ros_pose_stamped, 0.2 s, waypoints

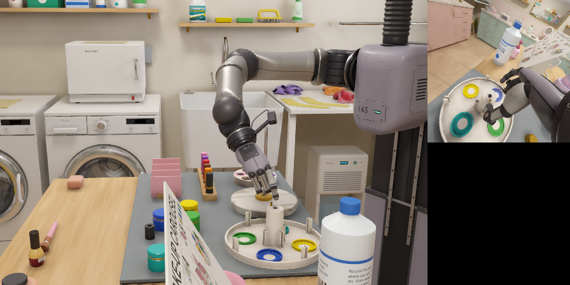R 496 52 127, -36 20 -91, 50 87 0, 36, tips 13 6 94, 13 73 95, 5 37 62, -8 33 55. Base. Camera 1142 750 486, -56 -79 -26, -82 58 1
pose: {position: {x: 0.4962, y: 0.0519, z: 0.1268}, orientation: {x: -0.251, y: -0.945, z: -0.053, w: 0.205}}
gripper: {position: 0.0364}
thumb: {thumb_x: 0.0126, thumb_y: 0.0057, thumb_z: 0.0945}
index: {index_x: 0.0127, index_y: 0.0729, index_z: 0.0953}
middle: {middle_x: 0.0050, middle_y: 0.0365, middle_z: 0.0623}
ring: {ring_x: -0.0083, ring_y: 0.0335, ring_z: 0.0553}
base: {forward: 0.0000, left: 0.0000, turn_left: 0.000}

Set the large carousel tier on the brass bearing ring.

pose: {position: {x: 0.4977, y: 0.0563, z: 0.1215}, orientation: {x: -0.251, y: -0.945, z: -0.054, w: 0.204}}
gripper: {position: 0.0362}
thumb: {thumb_x: 0.0127, thumb_y: 0.0057, thumb_z: 0.0944}
index: {index_x: 0.0126, index_y: 0.0735, index_z: 0.0958}
middle: {middle_x: 0.0050, middle_y: 0.0365, middle_z: 0.0624}
ring: {ring_x: -0.0080, ring_y: 0.0343, ring_z: 0.0548}
base: {forward: 0.0001, left: 0.0000, turn_left: 0.000}
